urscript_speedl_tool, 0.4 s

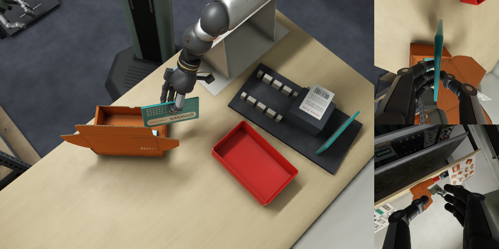R -608 928 772, 89 25 -39, 46 -42 78, 31, tips 0 -25 145, 23 23 147, 0 24 147, -23 24 146. L -51 847 377, -32 85 -41, 21 -36 -91, 4, tips 0 12 144, 23 -10 146, 0 -9 147, -23 -9 147. Base. Camera 1838, 0 94 35, 100 1 0

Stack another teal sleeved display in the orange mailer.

speedl(in_tool([0.000, -0.001, -0.001, 0.00, 0.00, 0.00]), a=5) # right
rq_move(190) # right
set_thumb([0.000, 0.000, 0.000]) # right
set_index([0.000, 0.000, 0.000]) # right
set_middle([0.000, 0.000, 0.000]) # right
set_ring([0.000, 0.000, 0.000]) # right
speedl(in_tool([-0.193, -0.027, 0.099, -0.10, -0.05, 0.48]), a=5) # left
rq_move(255) # left
set_thumb([0.000, 0.000, 0.000]) # left
set_index([0.000, 0.000, 0.000]) # left
set_middle([0.000, 0.000, 0.000]) # left
set_ring([0.000, 0.000, 0.000]) # left
set_base([0.000, 0.000, 0.000])
